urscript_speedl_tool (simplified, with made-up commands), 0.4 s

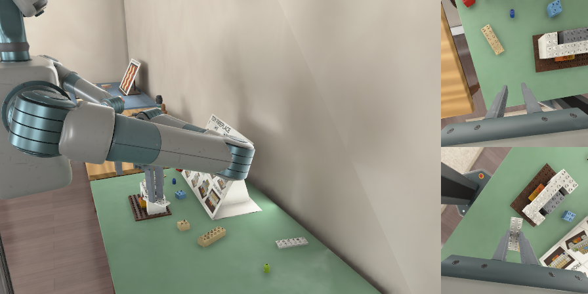R -215 568 1102, 0 100 0, 58 0 81, 24. L -409 587 1373, 0 100 0, 36 0 -93, 37. Base. Camera 675, 0 34 94, 100 0 0

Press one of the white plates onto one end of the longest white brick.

right: speedl(in_tool([0.101, 0.050, -0.021, 0.01, -0.01, 0.67]), a=5)
right: rq_move(254)
left: speedl(in_tool([0.000, 0.000, 0.000, 0.00, 0.00, 0.00]), a=5)
left: rq_move(181)
set_base([0.000, 0.000, 0.000])
